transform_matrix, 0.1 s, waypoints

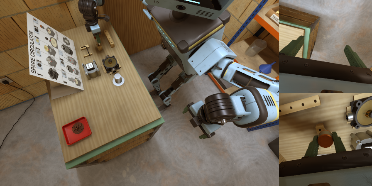R 489 -259 144, 0 0 -100, 2 100 0, 37. L 307 463 231, 0 0 -100, 0 100 0, 110. Base. Camera 589 470 838, -21 -36 -91, -89 46 3
right matrix: -1.000 0.025 0.002 0.489 0.025 1.000 0.001 -0.259 -0.002 0.001 -1.000 0.144; gripper: 0.037
left matrix: -1.000 0.000 0.001 0.307 0.000 1.000 0.001 0.463 -0.001 0.001 -1.000 0.231; gripper: 0.110
base: 0.000 0.000 0.000

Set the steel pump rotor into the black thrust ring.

right matrix: -1.000 0.012 -0.003 0.488 0.012 1.000 0.004 -0.233 0.003 0.004 -1.000 0.153; gripper: 0.027
left matrix: -1.000 0.001 0.000 0.307 0.001 1.000 0.000 0.463 0.000 0.000 -1.000 0.231
base: 0.000 -0.001 0.001
